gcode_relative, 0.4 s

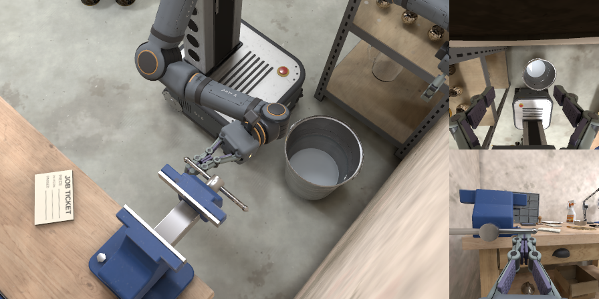R 363 -581 909, -17 -95 25, -98 18 0, 0. L 622 73 715, 0 0 -100, 0 -100 0, 106. Camera 631 -816 1795, -26 32 -91, 75 66 2

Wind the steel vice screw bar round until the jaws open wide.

T1 G91 G1 X62.8 Y1.6 Z54.7
T2 G91 G1 X0.3 Y1.8 Z-0.2
